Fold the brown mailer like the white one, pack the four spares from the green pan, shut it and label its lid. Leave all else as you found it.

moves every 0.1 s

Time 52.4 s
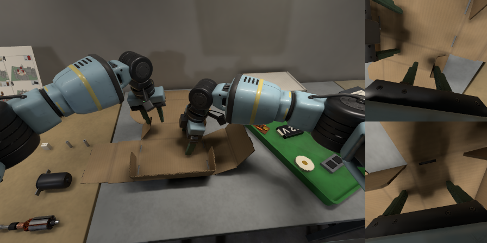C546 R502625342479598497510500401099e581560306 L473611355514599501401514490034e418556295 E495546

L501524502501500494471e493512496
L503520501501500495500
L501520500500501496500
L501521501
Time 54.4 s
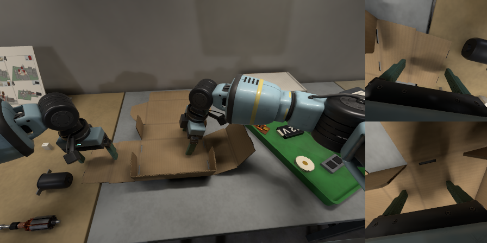C546 R503625342479598497510500401099e581560306 L430622322506600501401506491100e374560266 E495546

L501518500
L501509502
hold
hold
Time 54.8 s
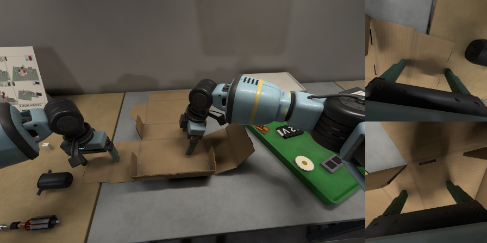C546 R503625342479598497510500401099e581560306 L430625322505600501401505491100e375562267 E495546

R500513499 L509504503500501499500
R500514499 L516503504
L516503504
L510501503
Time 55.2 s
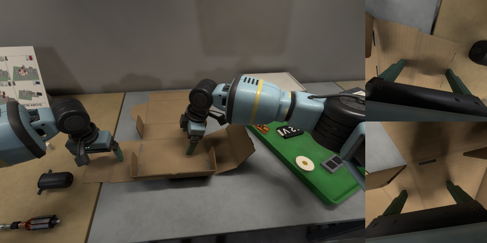C546 R503625343480598497510500401099e581560307 L433625323503600500401503490104e377562269 E495546

L509496503
L509490503
L511485503501501497506
L512483503
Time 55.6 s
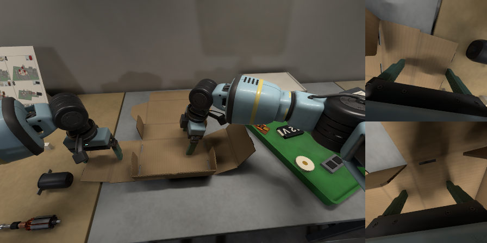C546 R503625343480598498510500401099e581560307 L433621322503600500401503490104e377561269 E495546

L515481504
L517482504
L519484504
L520486504
